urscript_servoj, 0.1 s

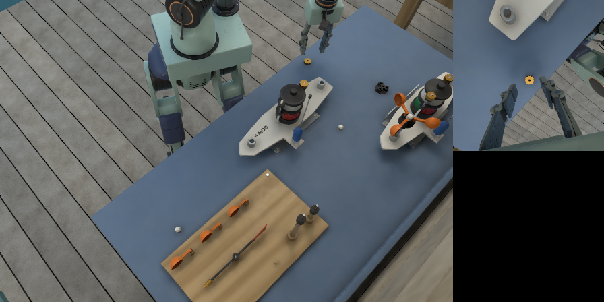R joints -46 24 37 125 -25 38 113, 106 377 84, 1 0 -100, -20 -98 0, 52. Torso joints 378. Base. Camera 852 -168 1004, -45 15 -88, 31 95 0
servoj([-0.8096, 0.4199, 0.6542, 2.1798, -0.4292, 0.6665, 1.9645])
rq_move(158)
set_torso([0.378])
set_base([0.000, 0.000, 0.0000])

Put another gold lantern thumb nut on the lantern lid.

servoj([-0.8430, 0.4820, 0.6219, 2.1942, -0.5059, 0.5947, 1.9477])
